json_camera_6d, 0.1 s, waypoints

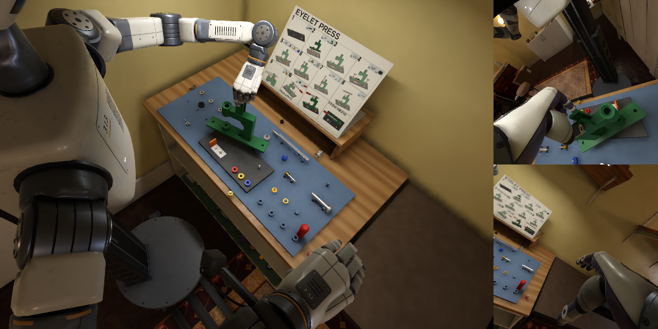R 114 177 459, 23 31 92, 77 -64 3, 96, tips 15 -12 123, 21 106 124, 4 106 125, -13 107 122, -28 104 102. L -17 -215 930, -5 51 86, 47 -74 47, 9, tips 16 -30 124, 16 -62 125, 7 -45 62, -10 -42 56, -22 -42 51. Base. Camera 961, 5 -52 -86
{"right": {"position": [0.114, 0.177, 0.459], "rotation": [-0.601, -0.700, 0.385, 0.766, -0.642, 0.030], "gripper": 0.096, "thumb": [0.015, -0.012, 0.123], "index": [0.021, 0.106, 0.124], "middle": [0.004, 0.106, 0.125], "ring": [-0.013, 0.107, 0.122], "little": [-0.028, 0.104, 0.102]}, "left": {"position": [-0.017, -0.215, 0.930], "rotation": [-0.879, -0.432, 0.203, 0.475, -0.742, 0.473], "gripper": 0.009, "thumb": [0.016, -0.030, 0.124], "index": [0.016, -0.062, 0.125], "middle": [0.007, -0.045, 0.062], "ring": [-0.010, -0.042, 0.056], "little": [-0.022, -0.042, 0.051]}, "base": [0.000, 0.000, 0.000]}

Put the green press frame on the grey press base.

{"right": {"position": [0.112, 0.178, 0.458], "rotation": [-0.599, -0.698, 0.393, 0.763, -0.646, 0.017], "gripper": 0.096, "thumb": [0.015, -0.012, 0.123], "index": [0.021, 0.106, 0.124], "middle": [0.004, 0.106, 0.125], "ring": [-0.013, 0.107, 0.122], "little": [-0.028, 0.104, 0.102]}, "left": {"position": [-0.012, -0.188, 0.913], "rotation": [-0.667, -0.656, 0.354, 0.744, -0.554, 0.374], "gripper": 0.000, "thumb": [0.019, -0.066, 0.107], "index": [0.022, -0.028, 0.107], "middle": [0.007, -0.045, 0.062], "ring": [-0.010, -0.042, 0.056], "little": [-0.021, -0.042, 0.051]}, "base": [0.000, 0.000, 0.000]}
